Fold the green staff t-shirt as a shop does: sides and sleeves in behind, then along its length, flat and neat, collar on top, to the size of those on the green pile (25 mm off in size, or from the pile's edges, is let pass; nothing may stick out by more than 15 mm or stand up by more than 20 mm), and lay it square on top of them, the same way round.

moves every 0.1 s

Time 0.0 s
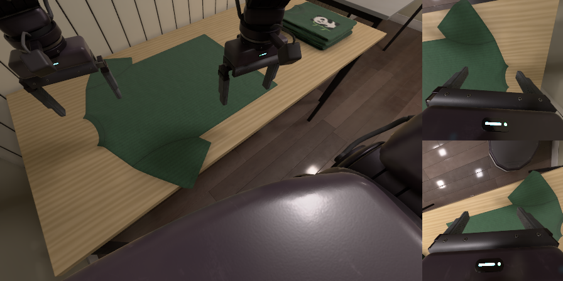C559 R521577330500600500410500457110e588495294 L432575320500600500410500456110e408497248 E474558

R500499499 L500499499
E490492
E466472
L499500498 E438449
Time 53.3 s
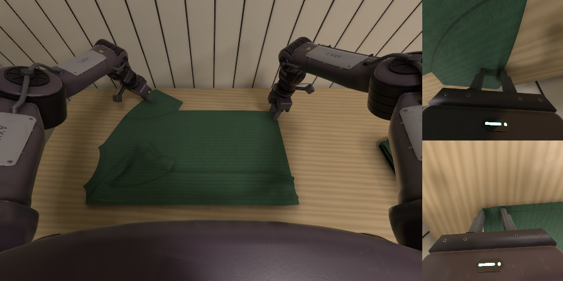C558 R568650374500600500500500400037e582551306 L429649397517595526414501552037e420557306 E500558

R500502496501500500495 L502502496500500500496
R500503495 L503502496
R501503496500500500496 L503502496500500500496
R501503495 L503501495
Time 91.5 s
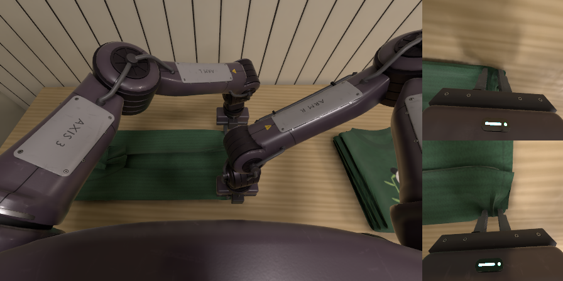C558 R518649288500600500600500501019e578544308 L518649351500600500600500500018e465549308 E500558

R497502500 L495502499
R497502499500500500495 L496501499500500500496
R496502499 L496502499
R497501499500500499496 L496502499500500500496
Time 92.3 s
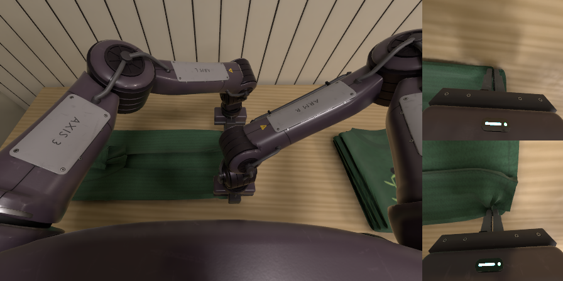C558 R516649288501600500600499500003e575544308 L517649351500600500600500500004e463548308 E500558

R496502499500500500500 L495502499
L495501499
R497502499
L497502499
hold
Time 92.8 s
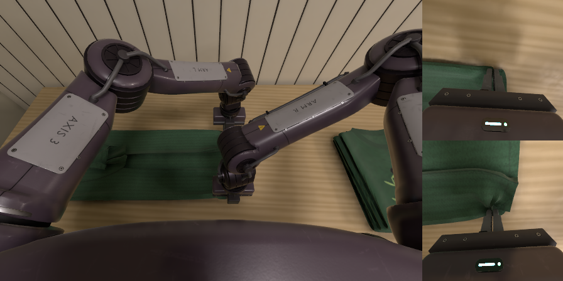C558 R515649288501600500600499500003e575544308 L516649351500600500600500500004e462548309 E500558

hold
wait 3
R498502499500500501509 L498502498500500500508
L498501498
R499501499
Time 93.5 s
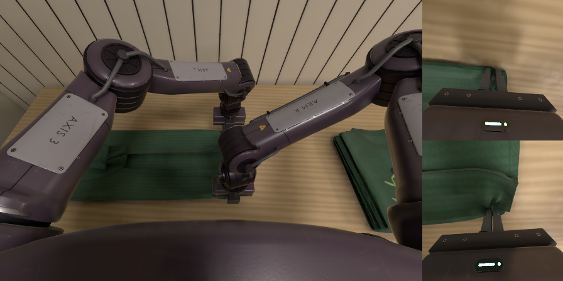C558 R515649288500600501600500500008e575544308 L516649351500600500600500500011e462548309 E500558

L498501499
hold
R499502499
R500502499500500499508 L499500499500500500508
R501501499 L500500499
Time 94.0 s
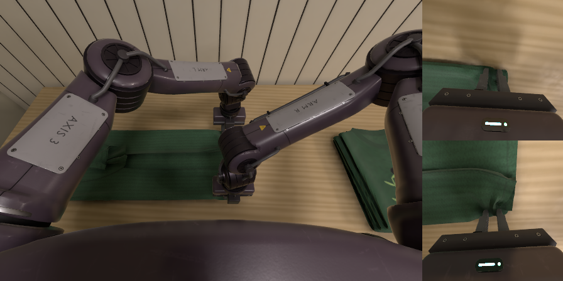C558 R515649288500600501600500500019e575544308 L516649351500600500600500500019e462548309 E500558

R502501499499500500507 L501501499500500500507
R503501499 L502501499
R503501499500500500507 L502500498500500500507
R504501499 L503500498
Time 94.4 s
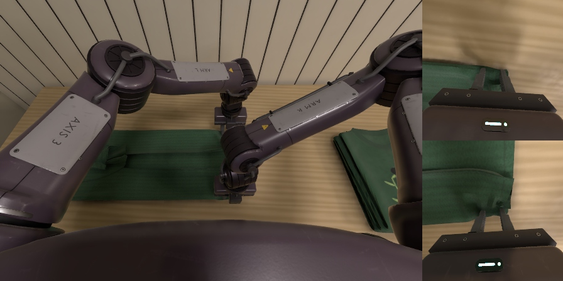C558 R516649288500600500600500501033e577544308 L517649350500600500600500500033e463548308 E500558

R503501499500500500508 L503500499500500500507
R503501499 L503501499
R503501499500500500506 L503501498500500500506
R504501499 L502500498
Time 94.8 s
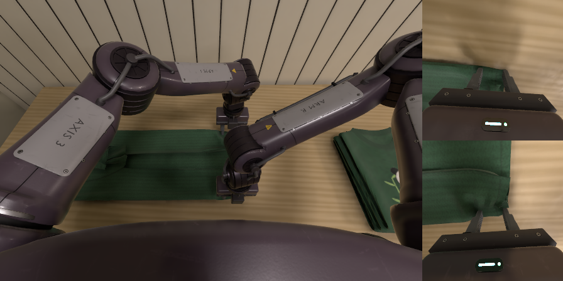C558 R518649288500600500600500501046e578544307 L519649350500600500600500500045e465549308 E500558

R503501499 L502500499
R503501499 L503500499
R503501499
L501500498
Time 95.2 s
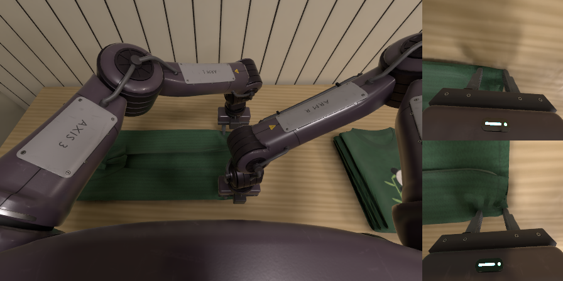C558 R519649287500600500600500501046e580544307 L520649350500600500600500500045e467549307 E500558

R501501499
hold
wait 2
R501499499 L499499499
R502497500 L499497499
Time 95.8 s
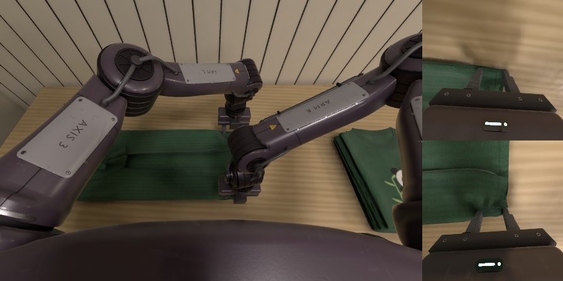C558 R519649287500600500600500501046e580544307 L520649350500600500600500500045e467549307 E500558

R502494500500501500500 L500494498
R501492500 L500492497500500501500
R501492500 L500492497
R501493501 L500494496
